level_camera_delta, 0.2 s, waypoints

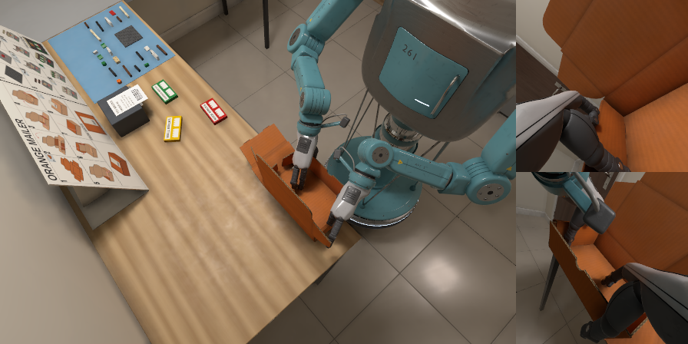R 99 874 435, 14 99 -3, -48 4 -88, 84, tips 15 4 124, 21 102 126, 8 105 122. L 153 849 257, -15 94 -30, 48 34 81, 73, tips 17 15 122, 21 -41 62, 4 -106 125. Base. Camera 892, -5 89 45, 100 6 0

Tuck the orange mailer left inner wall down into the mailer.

R501524507509500494498t500500500i500499500m497496503 L500510500500500496497t496498500i500501505m500500500 B501500500
